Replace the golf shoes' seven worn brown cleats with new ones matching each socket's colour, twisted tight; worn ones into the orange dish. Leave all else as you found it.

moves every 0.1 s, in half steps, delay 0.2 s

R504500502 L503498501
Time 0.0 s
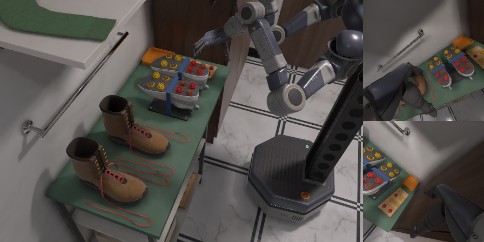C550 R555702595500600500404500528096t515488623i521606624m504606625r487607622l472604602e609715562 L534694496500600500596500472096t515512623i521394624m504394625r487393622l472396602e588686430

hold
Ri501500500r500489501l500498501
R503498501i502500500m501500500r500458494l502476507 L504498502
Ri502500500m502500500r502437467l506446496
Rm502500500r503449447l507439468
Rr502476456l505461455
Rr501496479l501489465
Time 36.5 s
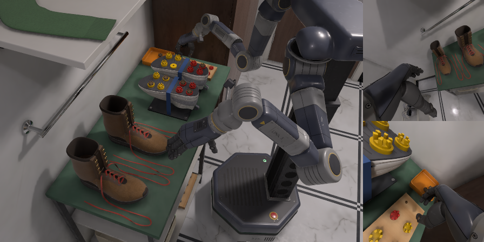C550 R514771597500600501402500522030t515524624i524569626m507569625r490540566l478540559e584729532 L512686382500600500600500496096t515512623i521394624m504394625r487393622l472396602e596685367

R523500494497502499500
R509500499
hold
hold
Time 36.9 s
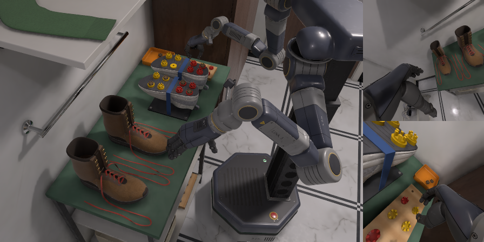C550 R524772594500600501403500525030t515524624i524569626m507569625r490540566l479539560e608731541 L512686382500600500600500496096t515512623i521394624m504394625r487393622l472396602e595685367

R503520501
R503538501
R502540503
R502530503t500504500i500495500m500495500
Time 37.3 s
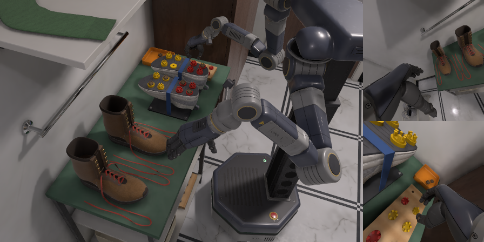C550 R523773594500600500403500526030t515524624i524569626m507569625r490540566l479539559e608731542 L512686382500600500600500496096t515512623i521394624m504394625r487393622l472396602e595685367

R500516500t500505500i500494500
Ri500494500m500494500
R503502501t500504500i500494500m500494500
Rt500504500i500494500m500494500
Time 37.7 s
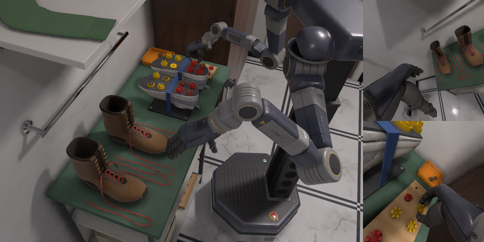C550 R523780594500600500403500526023t515527624i524566626m507566626r490540566l479539559e609731542 L512686382500600500600500496096t515512623i521394624m504394625r487393622l472396602e596685367

Rt500499500i500493500m500499500
Rt500503499i499497499m500498499
Rt501511497i499495498m499495498r500500498l500500499
Rt501518495i498493497m499492497r500500497l500500497
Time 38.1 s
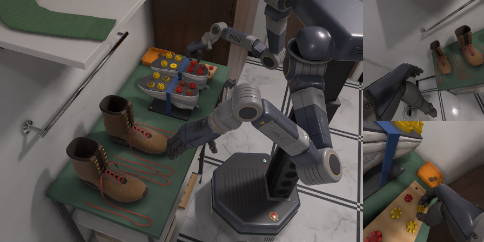C550 R523780594500600500403500526018t515528625i524561626m507562626r490540566l479539559e610731543 L512686382500600500600500496096t515512623i521394624m504394625r487393622l472396602e596685367

Rt502519494i498491497m499491496
R503500501r500500497l501500497
R504488502r500500497
R502470503t501517495i499490497l501501498
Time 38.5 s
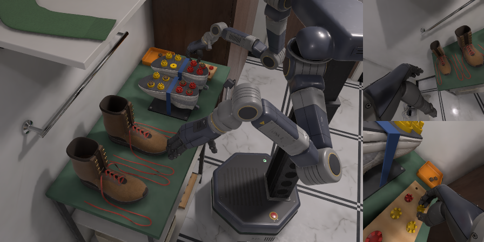C550 R523780594500600500403500526016t515530624i524560626m506561626r490540563l479539557e610731543 L512686382500600500600500496096t515512623i521394624m504394625r487393622l472396602e596685367

R501442502r500500497l500500498
R500416500
R502396499r500500497l500500498
R501386497500498500500
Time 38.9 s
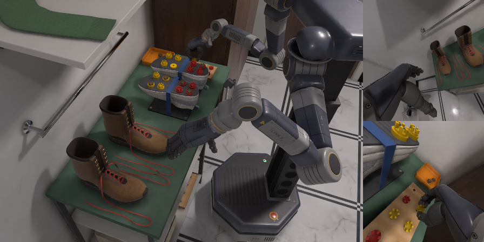C550 R523773594500600500403500526015t515530624i524560626m506561625r491540560l479540554e607731541 L512686382500600500600500496096t515512623i521394624m504394625r487393622l472396602e595685367

R495384489500492500500
R485390474500482500500r499501499l500501499
R469418446500466500500
R454448420500452500500
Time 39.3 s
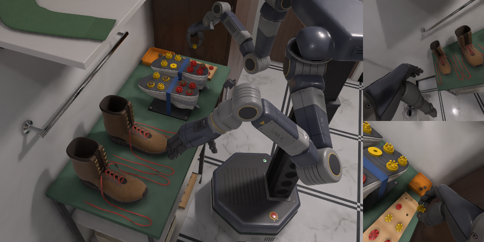C550 R523749593500600500403500523015t515530624i524560626m506561625r491540558l479540553e586729531 L512686382500600500600500496096t515512623i521394624m504394625r487393622l472396602e596685367

R443474403499442498500r500501499l500501499e465486487
R440492398499438498500e471486486
R440500398500438500500e474488486
R442500399498440501500r500502499e472488487
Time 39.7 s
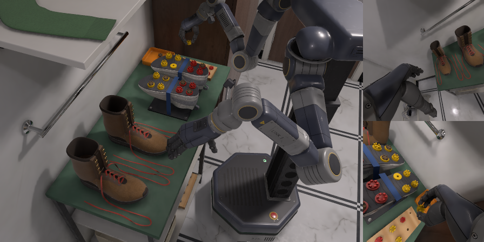C550 R513737577500600500400500490015t515530624i524560626m506561625r490541557l478541552e574726529 L512686382500600500600500496096t515512623i521394624m504394625r487393622l472396602e596685367

R446500408498444501500e471486488
R456506423498454501500e474486491
R475520454498472501500
R491532482498488501500
